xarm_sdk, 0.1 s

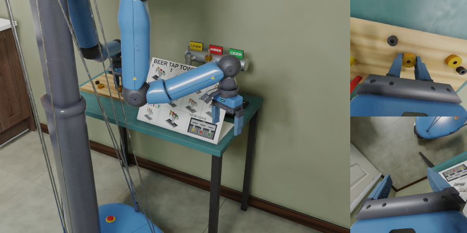R 290 -400 236, 1 -1 -100, 0 100 -1, 94. L 390 444 43, 0 0 -100, -35 94 0, 35. Base. Camera -616 -1202 969, 55 66 -50, 76 -64 -1
right.set_servo_cartesian([290.0, -400.4, 236.1, -179.3, 0.8, -180.0])
right.set_gripper_position(850)
left.set_servo_cartesian([389.9, 444.1, 43.2, -179.9, 0.2, -159.6])
left.set_gripper_position(313)
base.move(0.0, 0.0, 0.0)

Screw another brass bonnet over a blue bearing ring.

right.set_servo_cartesian([290.0, -400.9, 236.0, -179.3, 0.8, -180.0])
left.set_servo_cartesian([398.1, 430.2, 62.9, -179.9, 0.7, -159.6])
left.set_gripper_position(2)
base.move(-0.1, -0.2, 0.0)
